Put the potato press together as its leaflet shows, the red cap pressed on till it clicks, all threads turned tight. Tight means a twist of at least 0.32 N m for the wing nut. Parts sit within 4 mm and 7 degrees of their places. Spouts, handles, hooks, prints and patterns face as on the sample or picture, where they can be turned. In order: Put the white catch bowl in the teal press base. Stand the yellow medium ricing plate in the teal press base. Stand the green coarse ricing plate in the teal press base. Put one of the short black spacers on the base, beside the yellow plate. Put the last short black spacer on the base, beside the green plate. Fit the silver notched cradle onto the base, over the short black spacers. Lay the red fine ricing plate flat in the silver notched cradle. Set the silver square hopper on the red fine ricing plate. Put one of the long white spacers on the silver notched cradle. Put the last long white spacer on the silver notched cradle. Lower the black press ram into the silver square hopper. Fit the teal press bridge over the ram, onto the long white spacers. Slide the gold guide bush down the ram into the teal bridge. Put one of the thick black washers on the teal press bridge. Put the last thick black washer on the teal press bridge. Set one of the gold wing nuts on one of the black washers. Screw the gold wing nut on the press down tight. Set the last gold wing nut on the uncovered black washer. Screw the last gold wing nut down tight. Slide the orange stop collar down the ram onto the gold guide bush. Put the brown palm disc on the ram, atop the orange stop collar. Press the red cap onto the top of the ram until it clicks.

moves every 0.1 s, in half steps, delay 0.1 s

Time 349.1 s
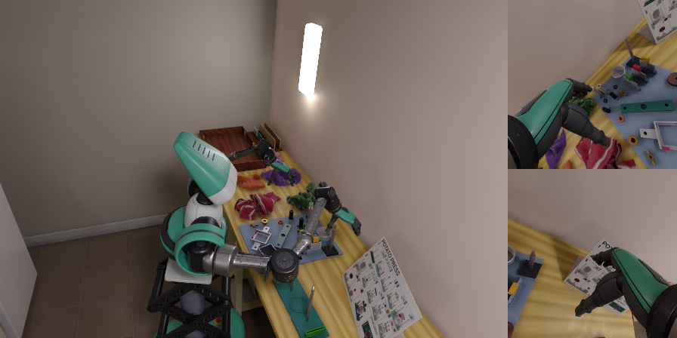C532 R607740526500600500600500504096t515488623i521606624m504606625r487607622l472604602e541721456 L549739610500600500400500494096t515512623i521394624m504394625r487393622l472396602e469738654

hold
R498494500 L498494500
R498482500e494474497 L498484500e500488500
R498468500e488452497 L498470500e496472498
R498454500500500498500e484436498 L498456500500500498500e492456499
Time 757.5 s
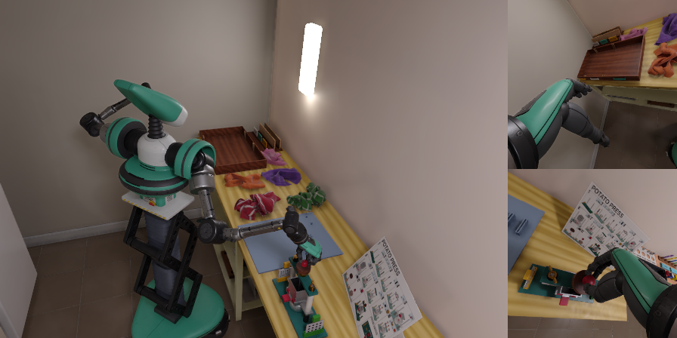C532 R564743485486599505599514507014t516531624i525559625m505561625r490543556l478542551e476727503 L386701710500600500451500413096t515512623i521394624m504394625r487393622l472396602e304692661

R500510500
R500508500
R500498500
hold
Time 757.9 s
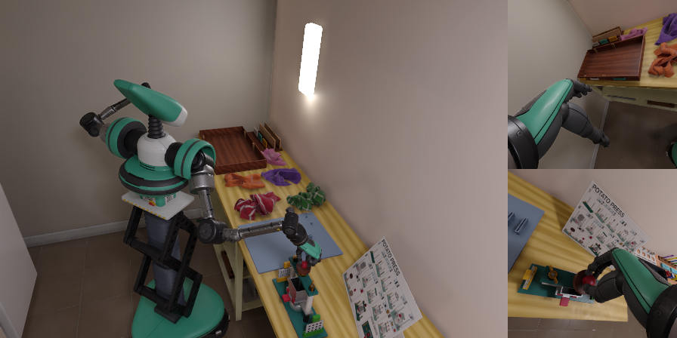C532 R564744485486599505599514507014t515530624i525558625m505561624r490543556l478542551e475728503 L386701710500600500451500413096t515512623i521394624m504394625r487393622l472396602e304692661

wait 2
R500500500
hold
R502502500t502532486i496482492m500486493
R502506498t503533485i495481492m500485493
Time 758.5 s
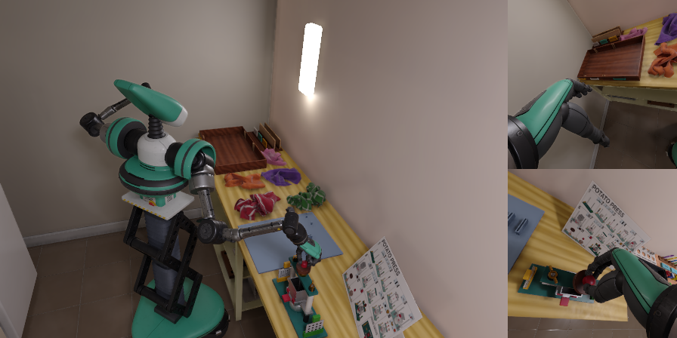C532 R564744485486599505599514507014t515530624i525558625m505561624r490543556l478542551e475727503 L386701710500600500451500413096t515512623i521394624m504394625r487393622l472396602e304692661

R502510498
R502514496
R502516496i499482492
R505520494
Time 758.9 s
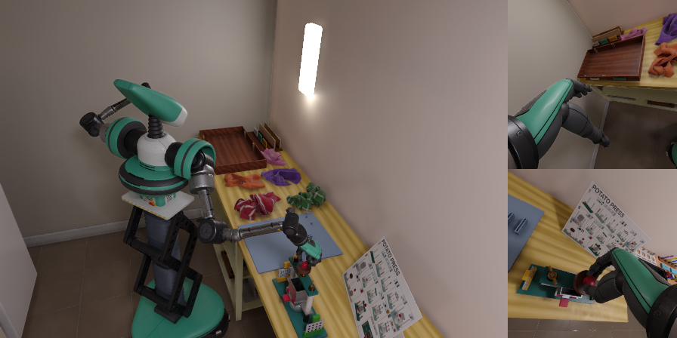C532 R565744485487599504599513507015t515529624i521559625m505560624r490543556l478542551e476728503 L386701710500600500451500413096t515512623i521394624m504394625r487393622l472396602e304692661

R505522494
Rt503535485i499484494m500488495
hold
hold
hold
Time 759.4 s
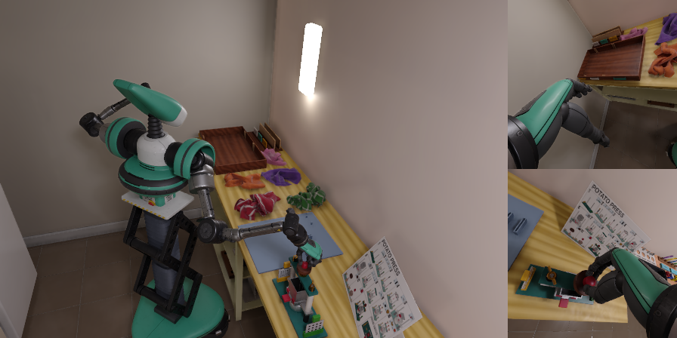C532 R565745485487599504599513507015t515528624i523557625m505559623r490543556l478542551e476728503 L386701710500600500451500413096t515512623i521394624m504394625r487393622l472396602e304692661

R502504498t502533486i497486494m501489496
R502490500t501530489i498488495m501491497
R502490500t501527490i498488495m500492497
R502492502t501526491i498489496m500492497
Rt501524492m500493497
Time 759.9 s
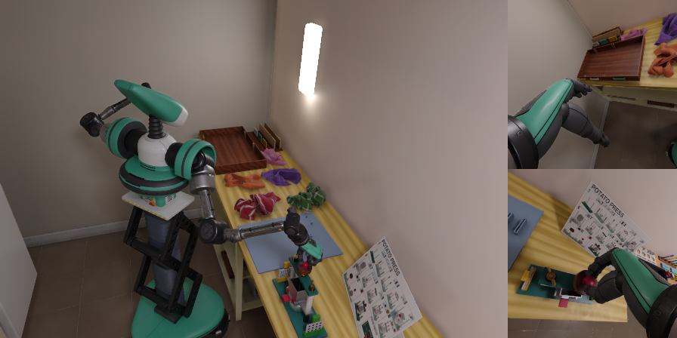C532 R566744485486599505599514507015t514529624i523558625m506561624r490543556l478542551e476727503 L387701709500600500451500413096t515512623i521394624m504394625r487393622l472396602e304692661

Rt501523492
Ri498489496
Rt502522493
R500498500t502521493
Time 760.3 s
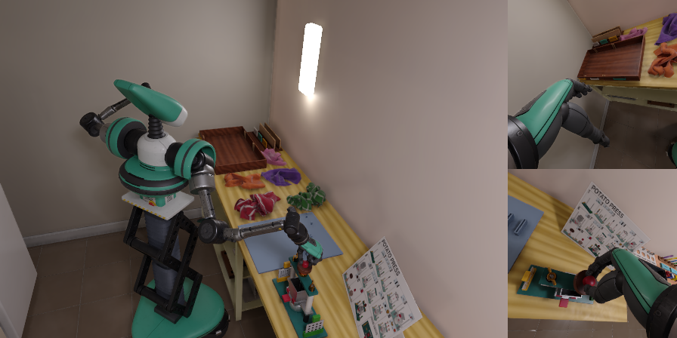C532 R565743485486599505599514507016t514529624i523558625m507561624r490543556l478542551e476727503 L386701710500600500451500413096t515512623i521394624m504394625r487393622l472396602e304692661

R498496498i498490496m500493498
R496498498
R498504500
R498508500
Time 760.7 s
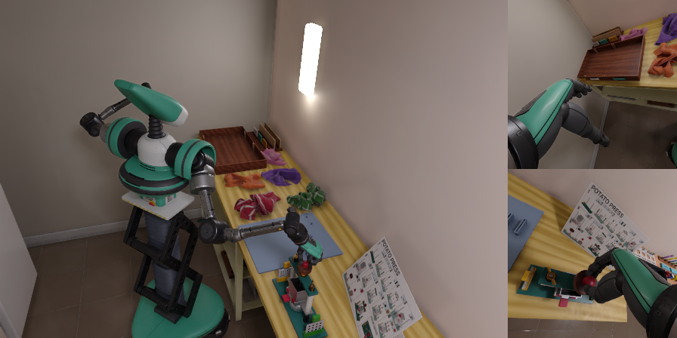C532 R565743485486599505599514507016t514529624i523559625m507562625r490543556l478542551e476727503 L387701710500600500451500413096t515512623i521394624m504394625r487393622l472396602e304692661

R498506500
R498504500500500502500
hold
hold
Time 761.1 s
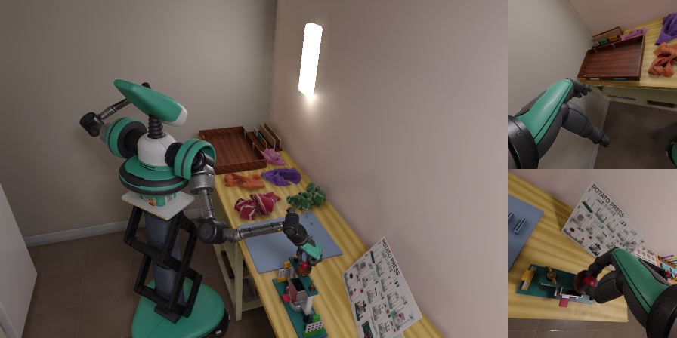C532 R565744485486599504599514507016t514529624i523558625m507562625r490543556l478542551e476727503 L386701710500600500451500413096t515512623i521394624m504394625r487393622l472396602e304692661

Rt502516495i499493497m499495498
Rt501505499i500498500m500498500
Rt500499500i500501500m500501500
Rt500499500i500501500
Rt500499500i499502500m500502500
Rt500499500i500502500m500503500
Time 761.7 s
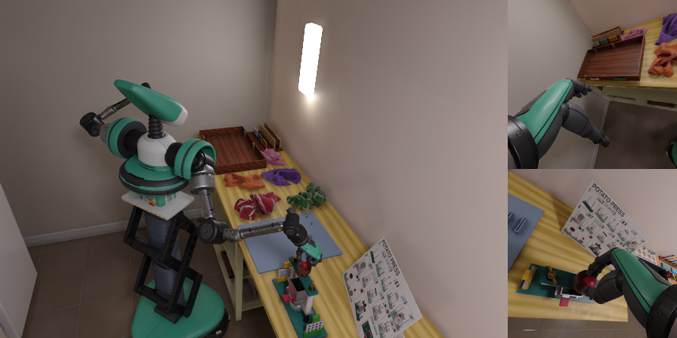C532 R565745485485599505599514507020t514526624i523560625m507563625r490543556l478542551e476727503 L386701710500600500451500413096t515512623i521394624m504394625r487393622l472396602e304692661

Rt500496500i500508500m500506500r500499501l500499501
Rt500493499i500510500m500507500r500499502l501497503
Rt501496500i500508500r500498506l501498505
Rt501499500i501504500r500499504
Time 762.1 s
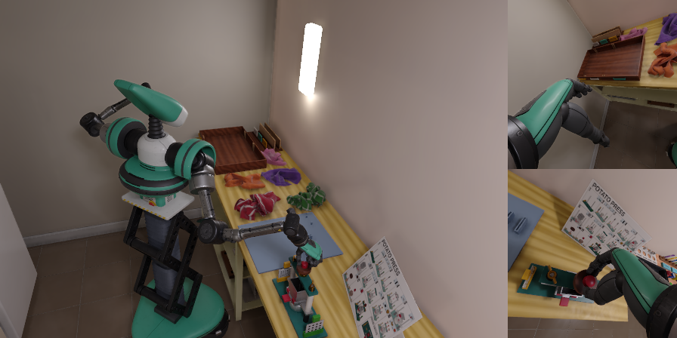C532 R565745485485599505599514507033t514521624i523569625m507570625r490542558l479539553e476727503 L386701710500600500451500413096t515512623i521394624m504394625r487393622l472396602e304692661

Rt501501500l500500502
Rr500500502l500500502
Rt500501500
Rr500500502
Rr500500502l500500502
R500496500t500497500i500504500m499504500
